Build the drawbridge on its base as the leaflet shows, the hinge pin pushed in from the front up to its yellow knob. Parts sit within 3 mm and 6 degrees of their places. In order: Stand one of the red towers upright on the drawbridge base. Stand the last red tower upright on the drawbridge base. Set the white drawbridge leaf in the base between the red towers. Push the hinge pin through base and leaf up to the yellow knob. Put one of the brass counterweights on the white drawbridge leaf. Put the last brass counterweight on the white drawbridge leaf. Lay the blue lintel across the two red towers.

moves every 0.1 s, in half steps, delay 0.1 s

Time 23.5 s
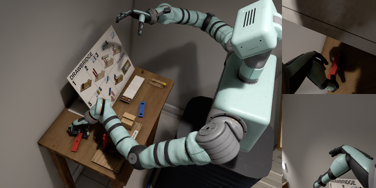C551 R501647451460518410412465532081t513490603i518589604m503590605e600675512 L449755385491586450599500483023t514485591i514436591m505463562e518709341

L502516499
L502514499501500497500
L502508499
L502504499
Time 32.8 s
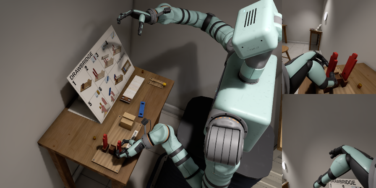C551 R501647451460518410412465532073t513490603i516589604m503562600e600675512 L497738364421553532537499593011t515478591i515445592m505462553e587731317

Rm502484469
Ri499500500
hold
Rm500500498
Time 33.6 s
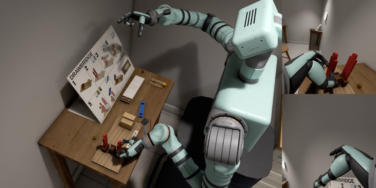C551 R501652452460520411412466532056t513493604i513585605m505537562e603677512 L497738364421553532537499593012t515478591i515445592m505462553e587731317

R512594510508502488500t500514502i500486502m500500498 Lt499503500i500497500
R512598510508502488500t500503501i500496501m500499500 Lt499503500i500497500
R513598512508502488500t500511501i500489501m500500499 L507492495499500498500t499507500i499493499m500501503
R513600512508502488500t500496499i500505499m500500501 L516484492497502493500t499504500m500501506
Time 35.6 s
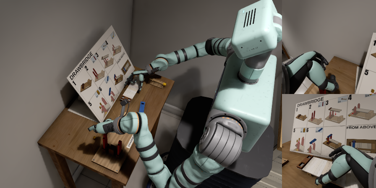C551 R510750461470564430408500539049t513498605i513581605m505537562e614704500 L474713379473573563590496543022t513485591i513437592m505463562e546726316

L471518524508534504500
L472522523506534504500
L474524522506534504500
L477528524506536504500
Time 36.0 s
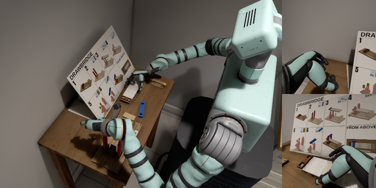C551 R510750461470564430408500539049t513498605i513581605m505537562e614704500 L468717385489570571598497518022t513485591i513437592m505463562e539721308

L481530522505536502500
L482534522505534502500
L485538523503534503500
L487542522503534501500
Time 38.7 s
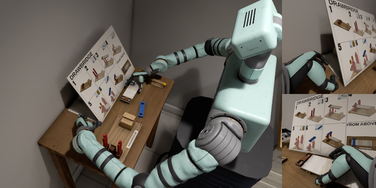C551 R510754461470564430408500539049t513498605i513581605m505537562e613704499 L462744401539568562584501446022t513485591i513437592m505463562e522712316

hold
hold
Rt500504500i500495500
hold
Rt500504500i500496500
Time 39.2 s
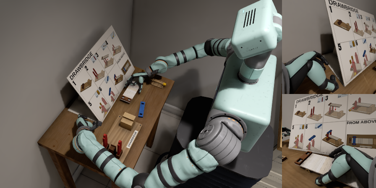C551 R510755461470564430408500539046t513500605i513578606m505537562e613704499 L462744401539568562584501446022t513485591i513437592m505463562e522712316

Rt500504500i500496500
Rt500504500i500496500
Rt500504500i500496500
Rt500503500i500496500
Rt500503500i500496500
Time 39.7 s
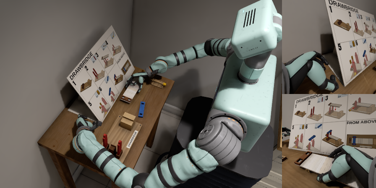C551 R510755461470564430408500539036t513506605i513571605m505537561e613704499 L462744401539568562584501446022t513485591i513437592m505463562e522712316

Rt500502500i500497500
Rt500508500i500492500m500500498
Rt501513499i501487499m500500497
hold
R502494499t501514499i501486499m500500497
R502488499t501515499i501486499
R501480497m500500497
R501472497
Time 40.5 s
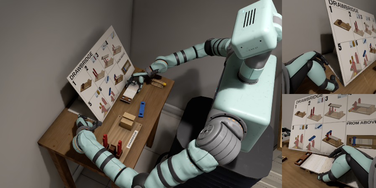C551 R510753462470565430408500539035t513506604i513571605m505537558e613704500 L462744401539568562584501446022t513485591i513437592m505463562e522712316

R502470499
R502474499m500500498
R501482497
hold
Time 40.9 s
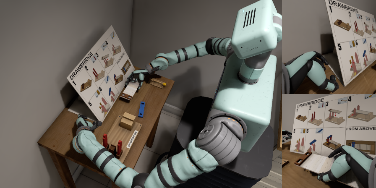C551 R510748461470565430408500539035t513506604i513571605m505537556e614703501 L462744401539568562584501446022t513485591i513437592m505463562e522712316

Rm500500498
hold
hold
R501484497501498502500
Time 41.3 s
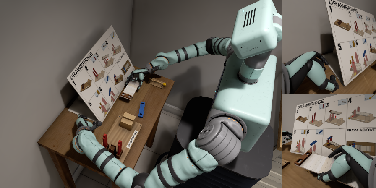C551 R510748461470564430408500539035t513506604i513571605m505537553e614703501 L462744401539568562584501446022t513485591i513437592m505463562e522712316

R499470496499494503500
R494454489498490501500
R490442485498490501500
R487434483498490501500e480474514
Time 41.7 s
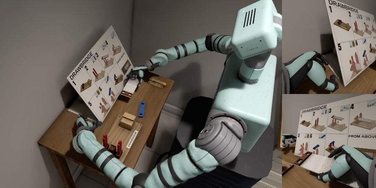C551 R508739460474564428406499534035t513506604i513571605m505537553e612698504 L462744401539568562584501446022t513485591i513437592m505463562e522712316

R489432481498490501500e479476512
R492444486500492500500
R494460489500494500500
R498478494
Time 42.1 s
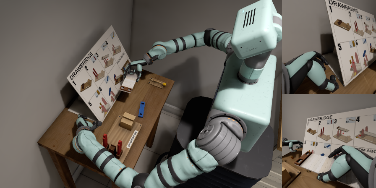C551 R506727457478563426404500528035t513506604i513571605m505537553e608693507 L462744401539568562584501446022t513485591i513437592m505463562e522712316

hold
hold
B500501500
B498506498
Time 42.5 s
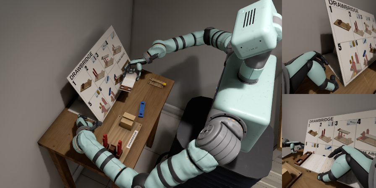C551 R506727457478563426404499528035t513506604i513571605m505537553e608692507 L462744401539568562584501446022t513485591i513437592m505463562e522712315

B495515494
B492526489
B489537484
B487546481
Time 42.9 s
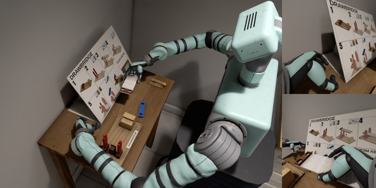C551 R508727449476563426405500531035t513506604i513571605m505537553e610692495 L462744395541568561582501443022t513485591i513437592m505463562e519712307

R500494489 L499498492 B485553479
B484557476
B483560475
B483561475
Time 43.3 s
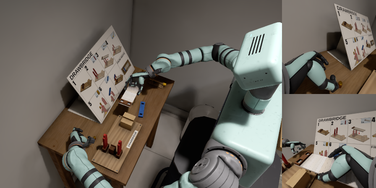C551 R509727429471563428407499537035t513506604i513571605m505537553e615692469 L459744378546568558578501437022t513485591i513437592m505463562e510712288

B483560475
B484557477
B485551479
B488544482
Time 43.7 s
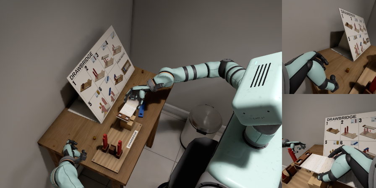C551 R508726410466563431410499544035t513506604i513571605m505537553e617692442 L455744362550567555573501432022t513485591i513437592m505463562e500712269

L503496505500500500500 B490535485
B492525489
B496514494
hold
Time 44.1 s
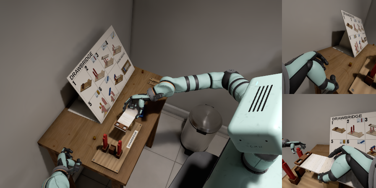C551 R508726401463563432412499547035t513506604i513571605m505537553e618692429 L453744355552567553571501429022t513485591i513437592m505463562e494712261

hold
hold
hold
hold
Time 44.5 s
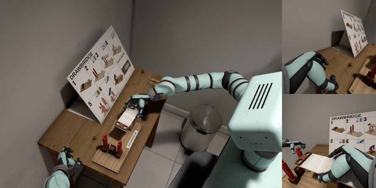C551 R508727402463563432412500547035t513506604i513571605m505537553e618692429 L453744357552568553571501429022t513485591i513437592m505463562e494712261

hold
hold
hold
hold
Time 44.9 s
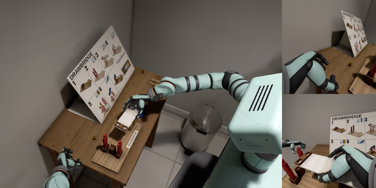C551 R508727401463563432412499547035t513506604i513571605m505537553e618692429 L453744356552567553571501430022t513485591i513437592m505463562e494712261

R493484485
R484470468
R472458449500496500500
R462452434502494499500
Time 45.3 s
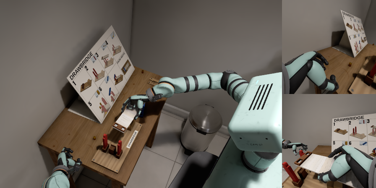C551 R504721395464563431411500546035t513506604i513571605m505537553e613693429 L453744356552567553571501430022t513485591i513437592m505463562e494712261

R460460426503494498500
R459472429505492497500
R469486444505492497500
R481498463505494497500
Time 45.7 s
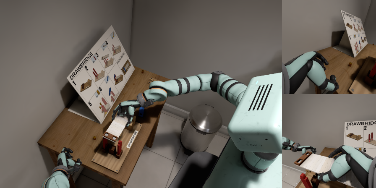C551 R496716381469566432409501541035t513506604i513571605m505537553e600694427 L453744356552567553571501429022t513485591i513437592m505463562e494712261

R493500481503496498500
hold
R502496499
hold
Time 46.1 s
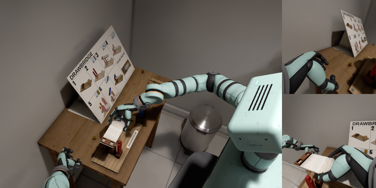C551 R494716378471568432408501540035t513506604i513571605m505537553e597693427 L453744356552567553571501429022t513485591i513437592m505463562e494712261

hold
hold
hold
R504500500
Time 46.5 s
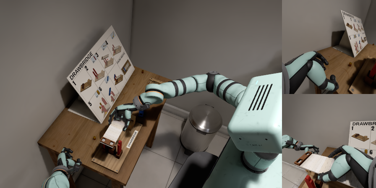C551 R494716378471568432408501540035t513506604i513571605m505537553e597693427 L453744356552567553571501430022t513485591i513437592m505463562e494712261

R504504500
R502510499
R502520499t502515499i500486499m500501499
R502534499
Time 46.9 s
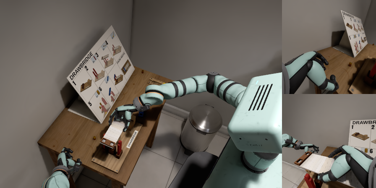C551 R494720378471568432408501540035t513506604i513571605m505537553e598695426 L453744356552567553571501429022t513485591i513437592m505463562e494712261

R502546499
R504554500
R504556500
R502550499
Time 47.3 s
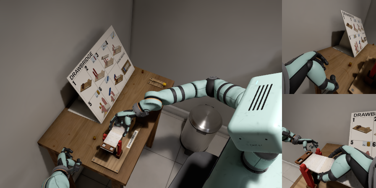C551 R495732378471567432408501540036t514507605i512571605m505538552e599700423 L453744356552567553571501429022t513485591i513437592m505463562e494712261

R502538499
R502526499
R502516499
R502512499e501512490
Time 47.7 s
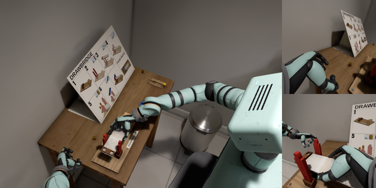C551 R495739378471567432408501540036t514507605i512571605m505538552e599703421 L453744356552567553571501429022t513485591i513437592m505463562e494712261

R502510499t500514499e501512490
R503506498e500504496
hold
hold
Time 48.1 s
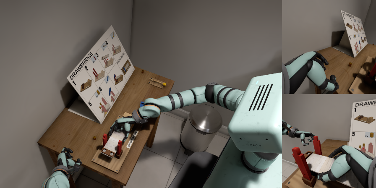C551 R495741378471568432408501540036t514507604i512571605m505538552e600704420 L453744356552567553571501430022t513485591i513437592m505463562e494711261

R502498499
Rt499511499i501489499
Rt500504500i501496500
Rt500499500i500501500
Rt500499500i500501500
Rt500498500i499502500
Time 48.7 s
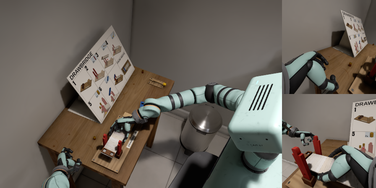C551 R495741378471568432408501540039t514504604i512573605m505538552e600704420 L453744356552567553571501429022t513485591i513437592m505463562e494711261

Rt500498500i500502500
Rt500495500i500506500m500500502
Rt499494500i500506500m500499505
Rt499496500i500505500
Rm500500505
Rm500500505
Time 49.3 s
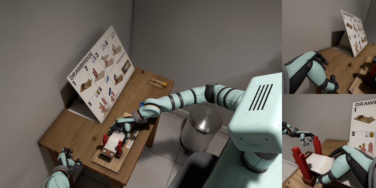C551 R495741378471568432408501540047t513499604i512580605m505537557e600704420 L453744356552567553571501429022t513485591i513437592m505463562e494711261

hold
Rm500499503
hold
R503494501m500500501
R506480506496504498500
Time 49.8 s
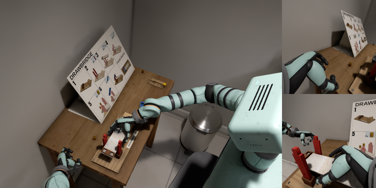C551 R495741378471568432408501540047t513499604i512580605m505536562e600704420 L453744356552567553571501429022t513485591i513437592m505463562e494711261

R509464511487508494500
R514456515479514490500
R517456515474516488500
R516462511471518488500
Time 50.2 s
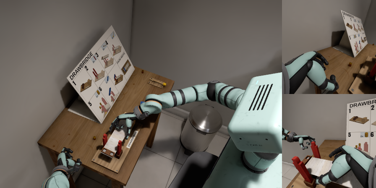C551 R497733381469561427412511546047t513499604i512580605m505537562e603702422 L453744356552567553571501429022t513485591i513437592m505463562e494711261

R517468508471518488500
R518474505471518488500
R518478505471518488500
R518484505471518488500
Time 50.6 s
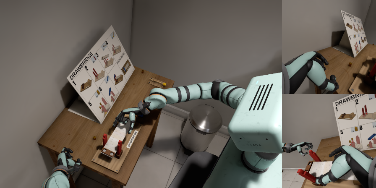C551 R500727383464547419421531553047t513499604i512580605m505537562e608702422 L453744356552567553571501429022t513485591i513437592m505463562e494711261

R517486504471518488500
R516488502470518486500
R514488500470518486500
R514492500471518488500
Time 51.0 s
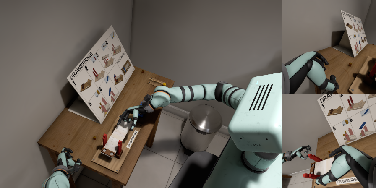C551 R503724384456531416433551554047t513499604i512580605m505537562e612705421 L453744356552567553571501429022t513485591i513437592m505463562e494711261

R514492500471518488500
R514494500471518488500e516520485
R514496500471518488500e515522483
R513496499471518488500
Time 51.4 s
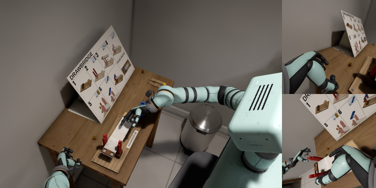C551 R505722384448519417445567550047t513499604i512580605m505537562e615707419 L453744356552567553571501429022t513485591i513437592m505463562e494712261

R513498499471518488500
R513500499471518488500
R513500499471518488500
R512500497471518488500
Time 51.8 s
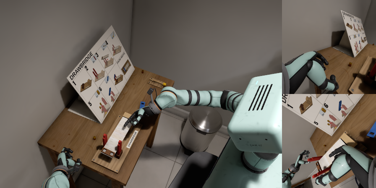C551 R508722384436504423460584538047t513499604i512580605m505537562e619712414 L453744356552567553571501429022t513485591i513437592m505463562e494712261

R512502497469518489500
R512504500469518489500
R511504498471518488500
R512504497471518488500
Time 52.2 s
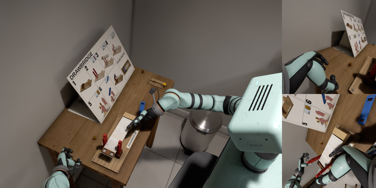C551 R510723385426494433473594521047t513499604i512580605m505537562e623716410 L453744356552567553571501429022t513485591i513437592m505463562e494712261

R511504498471518488500
R511506498471518488500
R511508498471518488500
R508508497470518491500
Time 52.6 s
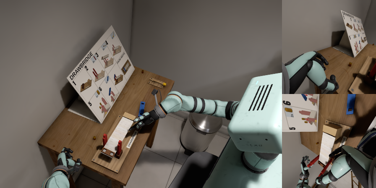C551 R512725385416488447484599502047t513499604i512580605m505537562e626720404 L453744356552567553571501429022t513485591i513437592m505463562e494712261

R508510497469518489500e507520462
R508510497471518488500
R508510497471520488500
R509510499471520488500
